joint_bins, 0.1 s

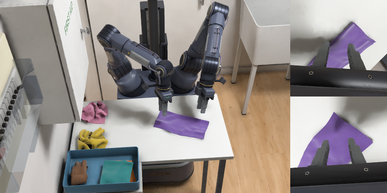R joints -28 32 18 89 -35 72 -50, 444 14 951, 19 -5 -98, -94 -29 -17, 37. L joints -1 6 6 108 -15 52 -65, 441 199 947, 28 -18 -94, 94 25 23, 35. Torso joints 396. Base. Camera 1709 -53 2169, -75 -1 -66, 3 100 -5

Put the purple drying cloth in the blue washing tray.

132 134 131 117 129 133 109 86 125 129 128 127 127 131 143 82 128 128 128 128
